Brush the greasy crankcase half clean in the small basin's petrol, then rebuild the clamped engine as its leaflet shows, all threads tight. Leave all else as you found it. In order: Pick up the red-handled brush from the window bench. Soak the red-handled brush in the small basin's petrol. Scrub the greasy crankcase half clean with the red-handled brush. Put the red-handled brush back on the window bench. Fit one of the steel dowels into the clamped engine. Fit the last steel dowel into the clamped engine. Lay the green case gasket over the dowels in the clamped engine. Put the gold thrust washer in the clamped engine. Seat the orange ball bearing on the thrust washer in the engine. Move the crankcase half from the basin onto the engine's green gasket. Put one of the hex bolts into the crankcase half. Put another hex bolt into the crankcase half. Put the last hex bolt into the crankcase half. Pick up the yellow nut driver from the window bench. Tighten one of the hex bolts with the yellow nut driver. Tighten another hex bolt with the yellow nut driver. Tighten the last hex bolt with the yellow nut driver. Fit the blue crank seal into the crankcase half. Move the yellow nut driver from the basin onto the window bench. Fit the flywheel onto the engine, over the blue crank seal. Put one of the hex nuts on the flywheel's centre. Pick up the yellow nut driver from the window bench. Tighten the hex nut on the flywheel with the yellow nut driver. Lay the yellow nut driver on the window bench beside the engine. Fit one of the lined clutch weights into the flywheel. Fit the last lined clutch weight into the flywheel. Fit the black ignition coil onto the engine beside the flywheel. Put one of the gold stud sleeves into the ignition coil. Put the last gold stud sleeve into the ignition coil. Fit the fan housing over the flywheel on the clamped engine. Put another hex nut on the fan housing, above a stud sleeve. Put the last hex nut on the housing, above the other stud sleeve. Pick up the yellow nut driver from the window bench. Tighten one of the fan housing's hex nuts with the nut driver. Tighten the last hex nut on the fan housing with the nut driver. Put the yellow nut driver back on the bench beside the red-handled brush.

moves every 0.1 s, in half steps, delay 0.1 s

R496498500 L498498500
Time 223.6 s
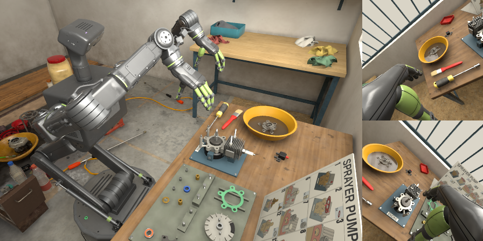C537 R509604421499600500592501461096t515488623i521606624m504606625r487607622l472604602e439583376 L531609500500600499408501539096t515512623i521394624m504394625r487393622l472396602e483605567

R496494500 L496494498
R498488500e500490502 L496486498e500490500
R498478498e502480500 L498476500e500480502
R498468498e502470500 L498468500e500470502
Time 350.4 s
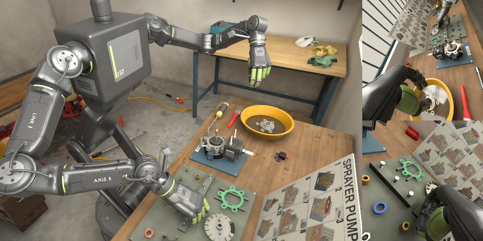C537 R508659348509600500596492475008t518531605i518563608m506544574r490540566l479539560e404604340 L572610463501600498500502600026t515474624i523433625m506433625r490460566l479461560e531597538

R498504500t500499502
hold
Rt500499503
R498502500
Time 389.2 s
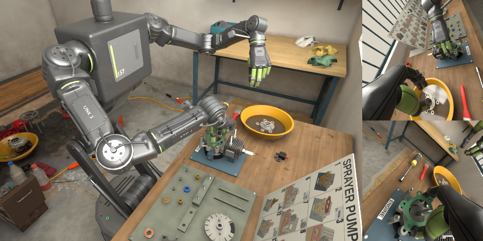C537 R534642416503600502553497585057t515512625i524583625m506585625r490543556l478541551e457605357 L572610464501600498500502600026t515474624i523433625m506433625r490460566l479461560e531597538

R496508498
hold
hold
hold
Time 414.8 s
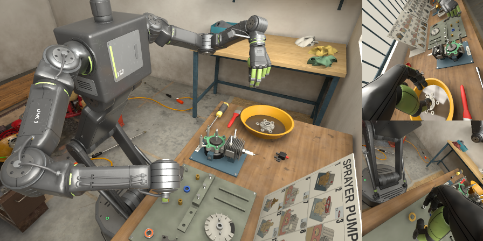C537 R488650361502600501501499600019t517523606i517571608m506544574r490540566l479539559e416598337 L572610463501600498500502600026t515474624i523433625m506433625r490460566l479461560e531597538

hold
hold
hold
hold
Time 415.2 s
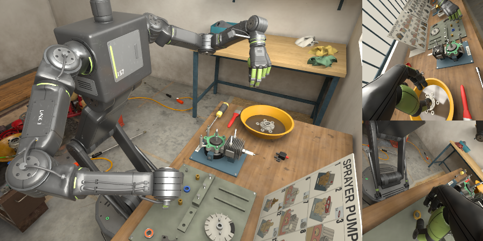C537 R488654361501600501500499600020t517523607i517571608m506544574r490540566l478539559e417599338 L572610463501600498500502600026t515474624i523433625m506433625r490460566l479461560e531597538

hold
R500498502
hold
R500498502
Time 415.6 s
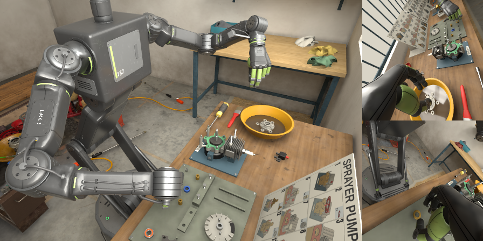C537 R488654361501600501500499600020t517523607i517571608m506544574r490540566l478539559e417599338 L572610463501600498500502600026t515474624i523433625m506433625r490460566l479461560e531597538

hold
hold
R498512500e504498500
R498524500
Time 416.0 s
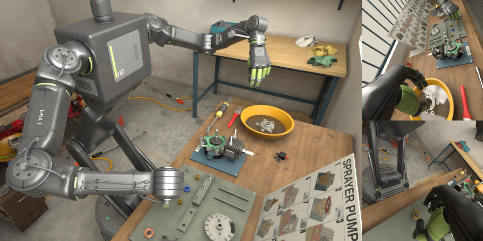C537 R488654361501600501500499600020t517523607i517571608m506544574r490540566l478539559e417600338 L572610463501600498500502600026t515474624i523433625m506433625r490460566l479461560e531597538

R500524500
R498520500
R498510500
hold
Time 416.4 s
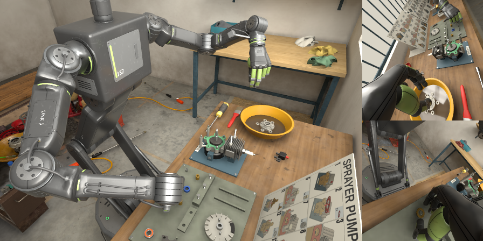C537 R489660361501600501500499600020t517523607i517571608m506544574r490540566l478539559e418601338 L572610463501600498500502600026t515474624i523433625m506433625r490460566l479461560e531597538

hold
hold
Rt500505500i500495500
hold
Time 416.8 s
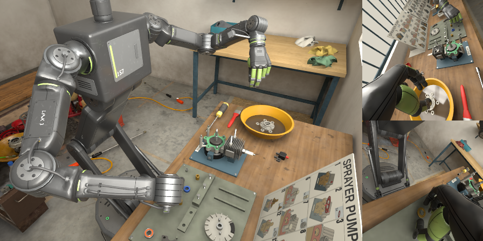C537 R489660361501600501500499600020t517523607i517571608m506544574r490540566l478539559e418601339 L572610463501600498500502600026t515474624i523433625m506433625r490460566l479461560e531597538

Ri500495500
Ri501495500
Rt501501500i501495500
Rt501502500i501495500
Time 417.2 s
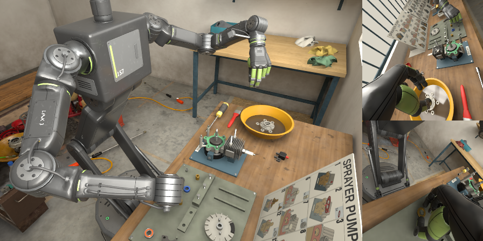C537 R489660361501600501500499600012t517528607i517565608m506544574r490540566l478539559e418601339 L572610463501600498500502600026t515474624i523433625m506433625r490460566l479461560e531597538

Rt500503500i500495500
Rt500504500i500495500
Rt500500499i500498499
Rt500503498i501496497m500500498r500500498l500500498
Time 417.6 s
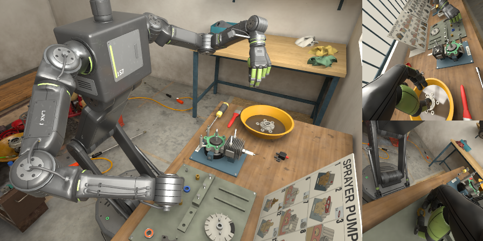C537 R489660361501600501500499600008t518529607i518561609m506544574r490540566l478539559e418601339 L572610463501600498500502600026t515474624i523433625m506433625r490460566l479461560e531597538

Rm500500497r500500497l501500497
Rt500504498i501495498m500500497r500500497
Rm500500497r500500497l501501498
Rm500500497r500500497l500500498
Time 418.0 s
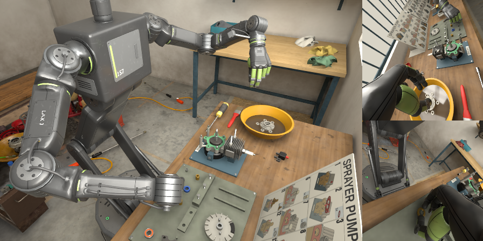C537 R489660361502600501500499600007t518530607i518561608m506544571r490540563l479539557e418601339 L572610463501600498500502600026t515474624i523433625m506433625r490460566l479461560e531597538

Rm500500497r500500497l500500498
R498496500
R498488500m500500497r500501498l500501498
R498478502
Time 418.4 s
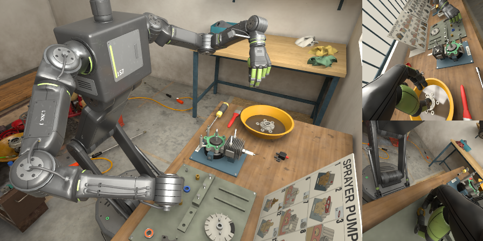C537 R489660361501600501500499600007t518531607i518561609m506544567r490540560l479540554e418601338 L572610463501600498500502600026t515474624i523433625m506433625r490460566l479461560e531597538

R498472502
R498476500m500501499r500501499l500501499
R500486500
hold
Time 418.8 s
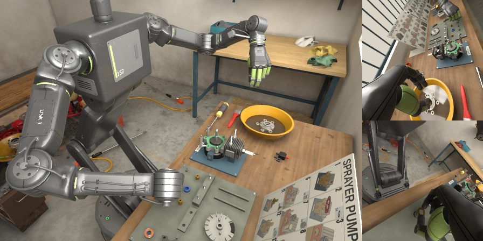C537 R488655361502600501500499600007t518531607i518561609m506544565r490541558l478541553e417599338 L572610463501600498500502600026t515474624i523433625m506433625r490460566l479461560e531597538

hold
hold
R518486524500516500500
R537472550498532500500
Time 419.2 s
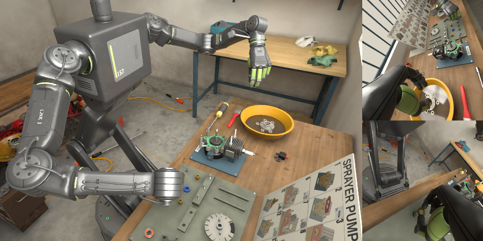C537 R489654361501600501500499600007t518531607i518561609m506545564r490542558l478541552e418599338 L572610463501600498500502600026t515474624i523433625m506433625r490460566l479461560e531597538

R552462566498544500500
R561456575500552500500
R562452577500554500500e532498503
R564452577500554500500e540496504
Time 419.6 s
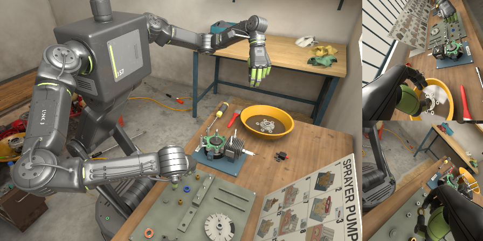C537 R500647374501600500531499595007t518531607i518561609m506545564r490542558l478541552e421600338 L572610463501600498500502600026t515474624i523433625m506433625r490460566l479461560e531597538

R564454577500554500500
R562454577500554498500
R562452577500556498500
R564452577500556498500
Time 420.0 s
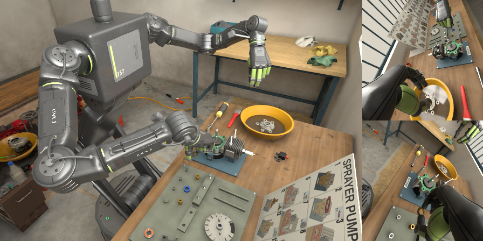C537 R514637391500600501566499575007t518531607i518561609m506545564r490542558l478541552e432600340 L572610463501600498500502600026t515474624i523433625m506433625r490460566l479461560e531597538

R564456577500554498500
R560462577500554498500
R550486563500546500500
R536508544500536500500
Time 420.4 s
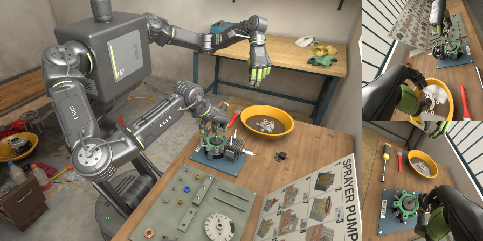C537 R528627409500600502590499543007t518531607i518561609m506545564r490542558l478541552e450600349 L572610463501600498500502600026t515474624i523433625m506433625r490460566l479461560e531597538

R516512522500522498500
hold
hold
hold
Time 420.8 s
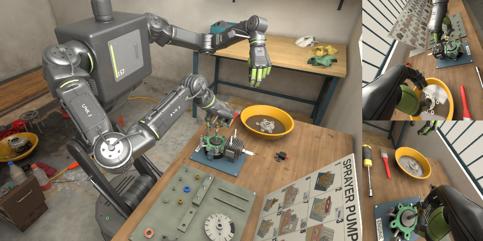C537 R533629415501600502596499526007t518531607i518561609m506545564r490542558l478541552e457602355 L572611464501600498500502600026t515474624i523433625m506433625r490460566l479461560e531597538

hold
hold
hold
R496500500
